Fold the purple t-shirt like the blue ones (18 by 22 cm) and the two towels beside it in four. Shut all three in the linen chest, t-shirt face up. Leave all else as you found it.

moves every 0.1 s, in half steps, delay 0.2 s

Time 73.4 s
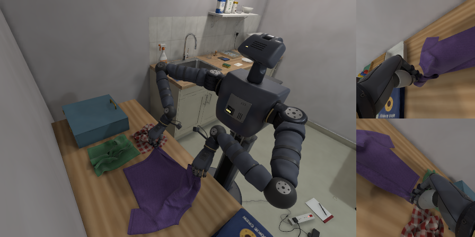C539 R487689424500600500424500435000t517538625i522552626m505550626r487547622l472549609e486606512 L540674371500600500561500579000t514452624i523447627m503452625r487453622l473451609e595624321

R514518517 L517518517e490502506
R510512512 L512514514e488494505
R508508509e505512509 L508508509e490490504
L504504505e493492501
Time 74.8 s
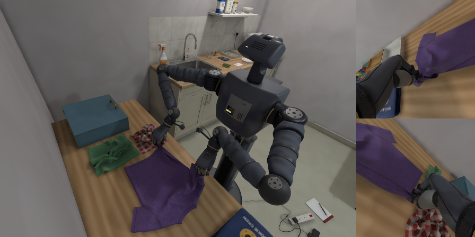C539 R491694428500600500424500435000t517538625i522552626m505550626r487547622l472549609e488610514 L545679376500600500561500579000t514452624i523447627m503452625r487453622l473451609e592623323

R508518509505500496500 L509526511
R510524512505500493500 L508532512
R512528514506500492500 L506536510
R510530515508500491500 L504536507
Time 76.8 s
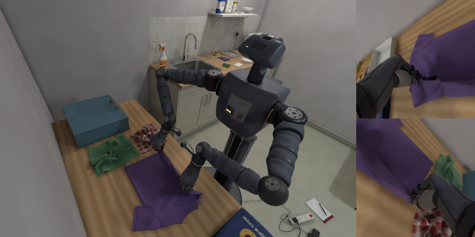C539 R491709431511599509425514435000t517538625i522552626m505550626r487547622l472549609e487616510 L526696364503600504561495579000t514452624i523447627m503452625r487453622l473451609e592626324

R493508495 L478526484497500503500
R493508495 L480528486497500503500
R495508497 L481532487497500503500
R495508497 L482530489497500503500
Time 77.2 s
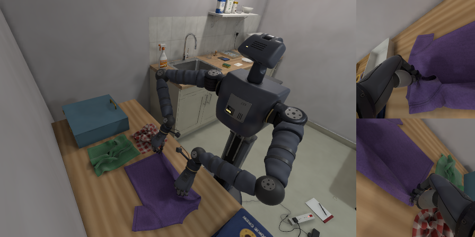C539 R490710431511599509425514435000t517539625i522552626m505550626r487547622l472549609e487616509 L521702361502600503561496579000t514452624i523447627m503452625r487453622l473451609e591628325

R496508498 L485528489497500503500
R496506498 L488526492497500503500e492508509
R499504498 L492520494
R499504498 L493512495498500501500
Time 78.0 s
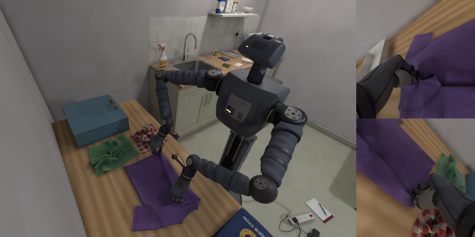C539 R489713430511599509425514435000t517539625i522552626m505550626r487547622l472549609e486617508 L516711358500600500561500579000t514452624i523447627m503452625r487453622l473451609e589633329

R499498498t505544474 L499498498t508460475i495527487
R496498495t503532484i497482492m499494496r499505500l499505501 L495498497t505473485i496519491m502505496r499494500l498495501
R495500497t499506496i499502498m499509499r499515500l498515501 L493498495t503501498i498500498m501490500r500486501l498488501
R495500497t498487500i499515500m499520501r500520500l500522500 L496498495t502521501i498485499m500481501r500479500l499482500
R495498497t499482500i498518499m500517500r500514500l501517499 L496498495t502526501i498482500m500484501r500482500l500484500
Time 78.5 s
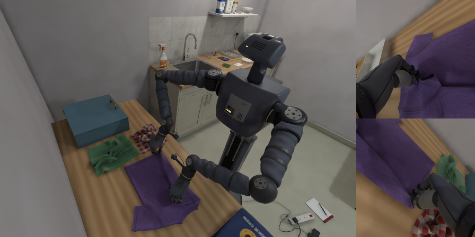C539 R488713429511599509425514435000t516540624i523553626m504552625r487552622l471554610e486617507 L515711357500600500561500579000t514451623i523446627m503449625r487447622l471446610e588633329

R495498494t499480501i498517499m500513500r501510500 L495500497t503529501i497484498m501486501r500489499l501490499
R496500495t500492500i499507499m500504499l501504499 L495500497t500513500i499493499l501493499
R495500497i500501500 L495500497t499503500i500500499
R495498497 L495498494
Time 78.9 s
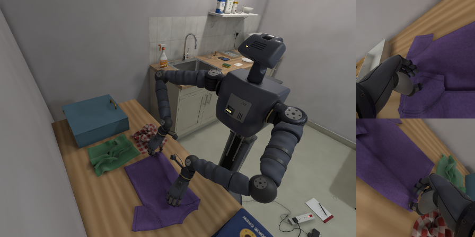C539 R487713428511599509425514435032t515523624i521571625m504570625r487568622l472571609e486617507 L514711357500600500561500579032t516477624i521429625m504432626r487430622l472431610e588633329

R495498497t500501500 L496498495t500497500
R496500495 L496498495
R496500495 L495500497t500499500
hold
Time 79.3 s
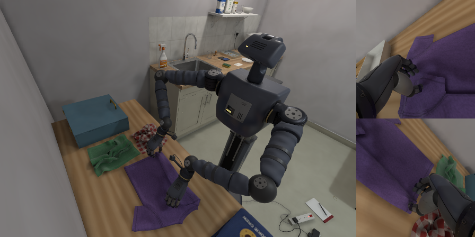C539 R486713428511599509425514435032t515523624i521570625m504570625r488570622l473573609e485617506 L513711356500600500561500579032t515477624i521430625m504430626r487429622l472427609e588633329

L500500500
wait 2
R499488498 L499488498
R495476497 L495476497
R488466492 L489466491e496476493
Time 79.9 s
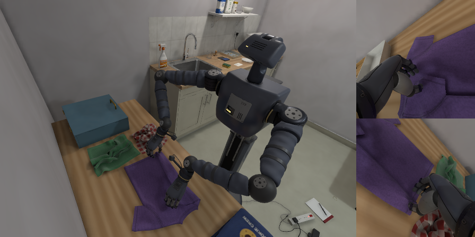C539 R485713427511599509425514435032t515523624i521570625m504570625r488570622l473573609e485617505 L513711355500600500561500579032t515476624i521430625m504430626r487429622l472427609e588633329

R484460488 L485460486e495472491
R478460484497502505500 L479460481500504500500e496474493
R473466481492504509500 L473464478500506500500e498478494
R466472479492504509500 L468468475500506500500e495478497
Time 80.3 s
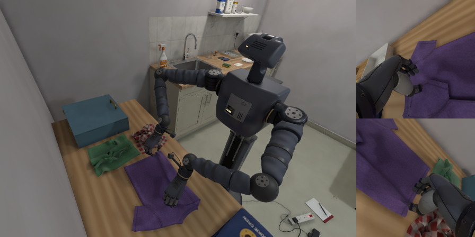C539 R483706425511599509425514435032t515523624i521570625m504570625r488570622l473573609e485613506 L510704353500600500561500579032t515476624i521430625m504430626r487429622l472427609e587628328

R463476479494504508500 L468476475500506500500e492480499
R466484479494504508500 L468482475500506500500
R469490482495502507500 L472488477500506500500
R475494487495502504500 L479492481
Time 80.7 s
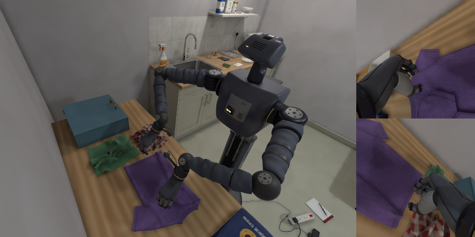C539 R476699421504600503422505437032t515523624i521570625m504570625r488570622l473573609e485611506 L504697348500600500565500576032t515476624i521430625m504430626r487429622l472427609e586623327

R484496490497502503500 L487496488
R492500497 L493498495
hold
hold
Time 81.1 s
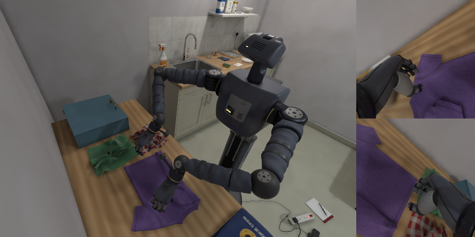C539 R470697417501600500421501439032t515523624i521570625m504570625r488570622l473573609e484612504 L499695344500600500567500575032t515476624i521430625m504430626r487429622l472427609e585622328

hold
R500498500
L501498502
Re500502503 Le502502496
hold
Re501510507 Le502510496
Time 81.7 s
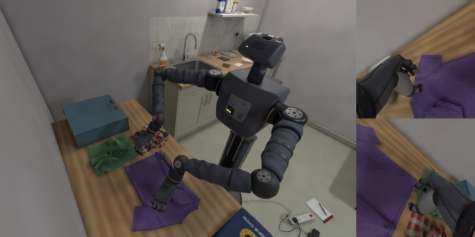C539 R469697417500600500421500439032t515523624i521570625m504570625r488570622l473573609e484612504 L499695344500600500567500575032t515476624i521430625m504430626r487429622l472427609e584622327

Re502512509 Le503512495
R501498502e502516509 Le503514495
Re502516509 L499496498e503512495
Re502518509 Le503516495
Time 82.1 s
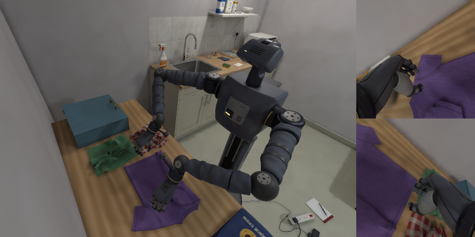C539 R469697417500600500421500439032t515523624i521570625m504570625r488570622l473573609e484614506 L499695344500600500567500575032t515476624i521430625m504430626r487429622l472427609e585625326

Re502518509 Le503516495
Re502518509 Le503514495
Re502518509 Le503514495
Re502520509 Le503516495
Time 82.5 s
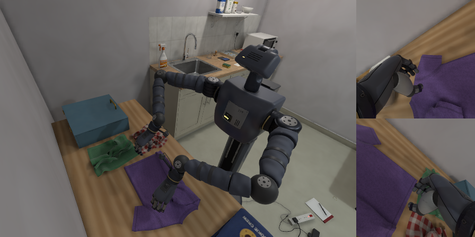C539 R470697417501600500421501439032t515523624i521570625m504570625r488570622l473573609e485619508 L498695344500600500567500575032t515476624i521430625m504430626r487429622l472427609e585628325

Re502524509 Le503518495
Re504526510 Le503520495
Re504526510 Le502520496
Re505528509 Le503520497
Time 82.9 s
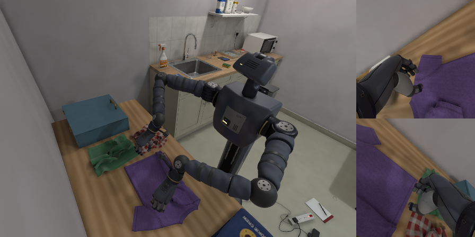C539 R469697417500600500421500439032t515523624i521570625m504570625r488570622l473573609e486624510 L498695344500600500567500575032t515476624i521430625m504430626r487429622l472427609e586632324

Re504526507 Le503520497
Re502522506 Le500520497
Re502524506 Le502520496
R500502500e504524507 L500500500e503518497
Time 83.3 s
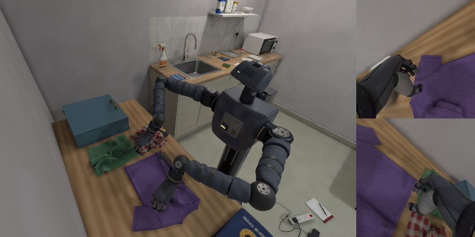C539 R469697417500600500421500439032t515523624i521570625m504570625r488570622l473573609e486630512 L498695344500600500566500575032t515476624i521430625m504430626r487429622l472427609e586637324

Re504526505 Le502518499
Re503526503 Le503518497
Re503518503 L500500500e502512499
Le500508500
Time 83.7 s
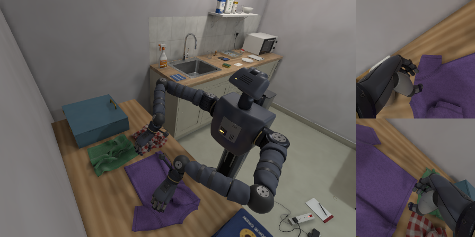C539 R469697417500600500421501439032t515523624i521570625m504570625r488570622l473573609e487635513 L498695344500600500567500575032t515476624i521430625m504430626r487429622l472427609e587641323

Re501508502 Le502506499
L500502500
R500502500
hold
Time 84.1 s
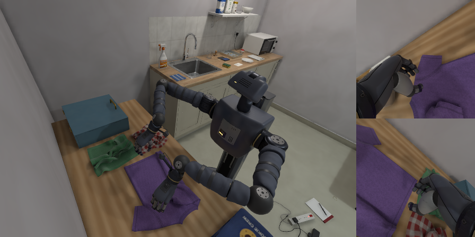C539 R470697417501600500421501439032t515523624i521570625m504570625r488570622l473573609e487637513 L499695344500600500567500575032t515476624i521430625m504430626r487429622l472427609e587643324

hold
R492502494498498501500m500501500r500499500l500498500 L489502494500502500500t500498500i500502500m500502499r500502500l500502500
R480502486t500507499i500496499m500499500 L477502486t500494499i500501500
R466504479500498500500t500502500i500498500m500498500 L462506477500504500500t500499500i500501501m500502500
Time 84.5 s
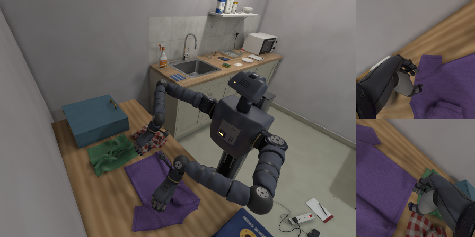C539 R469697417500600500421500438032t515523624i521570625m504570625r488570622l473573609e487637513 L498695344500600500567500575032t515476624i521430625m504430626r487429622l472427609e587642324

R459508474500496500500t501509498i500495499 L451512471t500493499i500502500m500502500
R457512471500496500500t500498500i500501500 L448518468501504502500t500502500i500501500m500500501
R457514471500496500500 L451522468501506502500
R458518473498496501500 L453526470t500504501m500499500
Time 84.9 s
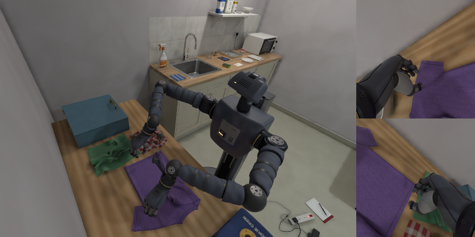C539 R460699411500600500423500436022t516530623i521566625m504569625r488569622l473571609e485637507 L488697337500600500569499572024t515471624i521432625m504432625r487431622l472429609e581645327

R461524473500496503500t500498501 L454530471498504501500
R462530475500496503500 L460536472498506501500e471516525
R465534475500496500500 L464542473
R473536478 L473540478
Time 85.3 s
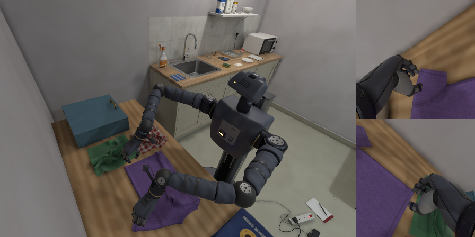C539 R451704405499600500425500434028t515525624i521569625m504568625r488569622l473571609e483639500 L478704331501600501572499570029t515475625i521432625m504431625r487431622l472429609e575649333

R481538484 L481538484
R488532492498500501500 L488532492
R493522495 L493522495
R499512498 L497510497
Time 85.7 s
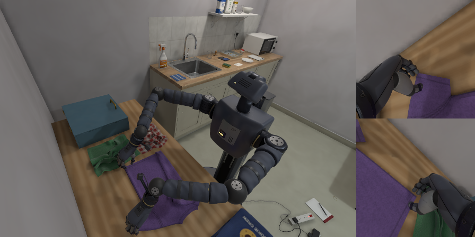C539 R446712402500600500426500433028t515525624i521569625m504568625r488569622l473571609e482643495 L473712327500600501572499569029t515475625i521432625m504431625r487431622l472429609e571654337

hold
hold
L501500502
R500500500
